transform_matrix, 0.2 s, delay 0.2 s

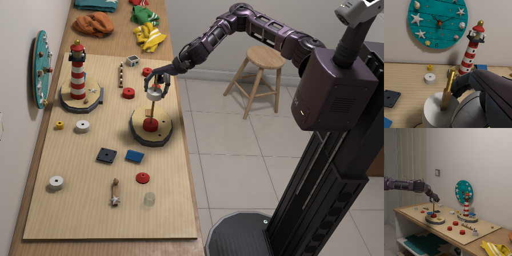R 567 -194 201, 23 43 -87, 87 -49 -1, 49, tips 12 7 105, 20 69 105, 5 69 105, -8 35 47, -18 35 42. Base. Camera 710 952 1032, -20 -74 -64, -98 11 17
matrix: 0.426 0.874 0.235 0.567 0.759 -0.486 0.433 -0.194 0.492 -0.006 -0.871 0.201; gripper: 0.049; thumb: 0.012 0.007 0.105; index: 0.020 0.069 0.105; middle: 0.005 0.069 0.105; ring: -0.008 0.035 0.047; little: -0.018 0.035 0.042
base: 0.000 0.000 0.000

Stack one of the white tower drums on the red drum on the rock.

matrix: 0.426 0.873 0.237 0.566 0.759 -0.487 0.432 -0.194 0.493 -0.004 -0.870 0.123; gripper: 0.034; thumb: 0.014 0.019 0.104; index: 0.020 0.063 0.105; middle: 0.005 0.063 0.104
